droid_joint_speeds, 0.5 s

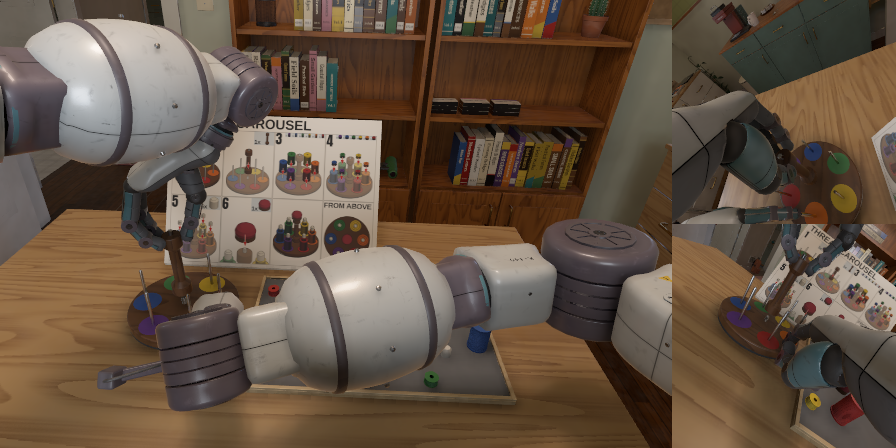R joints 118 -4 -94 99 31 -99 101, 672 313 12, 26 1 -97, 97 -1 26, 0, tips 44 96 117, 40 136 150, 8 50 80. L joints 152 43 -118 87 86 -112 141, 795 388 161, 0 0 -100, 27 -96 0, 20, tips 22 -38 153, 34 -78 155, 9 -79 154. Torso joints 280. Camera 181 204 530, 86 -10 -50, -10 -99 3

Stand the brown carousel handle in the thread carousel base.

[-0.01, 0.00, -0.01, 0.00, -0.01, 0.01, 0.00, 1.00, 0.000, 0.000, 0.000, 0.000, -0.003, 0.001, 0.000, 0.000, 0.000, -0.01, 0.00, 0.00, 0.00, 0.00, 0.00, 0.00, 0.95, -0.002, 0.001, 0.002, 0.000, 0.000, 0.000, -0.002, 0.002, 0.000, 0.000]
